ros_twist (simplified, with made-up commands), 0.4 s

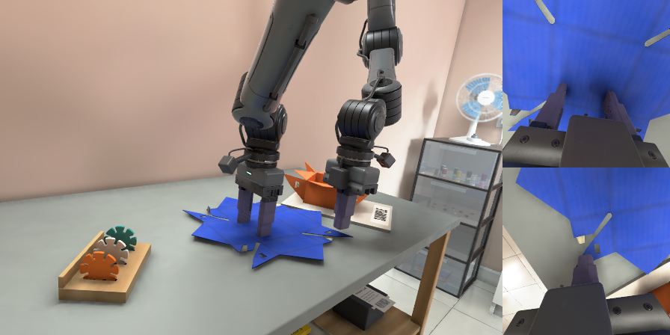R 9 -18 36, 0 0 -100, 75 -66 0, 0. L 182 22 13, 0 0 -100, -76 65 0, 60. Base. Camera 69 624 270, 21 -95 -23, -97 -24 11

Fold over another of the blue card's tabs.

right_twist: {linear: {x: 0.016, y: 0.066, z: -0.001}, angular: {x: 0.00, y: 0.00, z: 0.00}}
right_gripper: {position: 0.000}
left_twist: {linear: {x: 0.017, y: 0.064, z: 0.001}, angular: {x: 0.00, y: 0.00, z: 0.00}}
left_gripper: {position: 0.060}
cmd_vel: {linear: {x: 0.000, y: 0.000}, angular: {z: 0.000}}
